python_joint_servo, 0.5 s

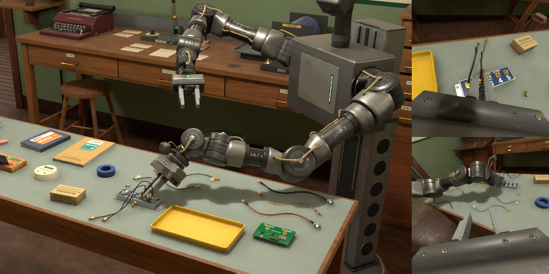R joints 115 47 -121 112 -9 12 96, 571 -115 193, 30 83 -47, 94 -34 0, 40. L joints 59 6 -40 61 -12 -65 55, 832 141 37, 78 9 -61, 11 -99 0, 7. Torso joints 598. Camera 1331 1506 849, -42 -82 -40, -89 45 2
right.servo_j([2.015, 0.824, -2.115, 1.958, -0.160, 0.215, 1.681])
right.gripper.move(0.040)
left.servo_j([1.033, 0.105, -0.706, 1.058, -0.216, -1.136, 0.954])
left.gripper.move(0.007)
torso.move(0.598)

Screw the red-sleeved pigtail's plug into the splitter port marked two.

right.servo_j([2.014, 0.824, -2.115, 1.957, -0.160, 0.216, 1.680])
left.servo_j([1.090, 0.047, -0.840, 0.954, -0.029, -1.238, 1.044])
left.gripper.move(0.022)
